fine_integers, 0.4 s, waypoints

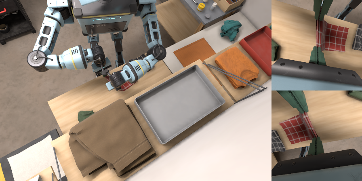R 389 -62 896, 17 9 -98, 34 -94 -3, 2. L 480 -13 896, -24 -6 -97, -34 94 2, 2. Base. Camera 917 -76 1988, -33 17 -93, 21 97 10
38868,-6245,89624,-30202,-5273,-2874,216,48002,-1280,89550,5110,-28487,279,244,0,0,0

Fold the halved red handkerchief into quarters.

39954,-9457,86284,-29303,-4975,-2324,280,49677,-4385,86399,5386,-28370,-1170,233,-1,7,2
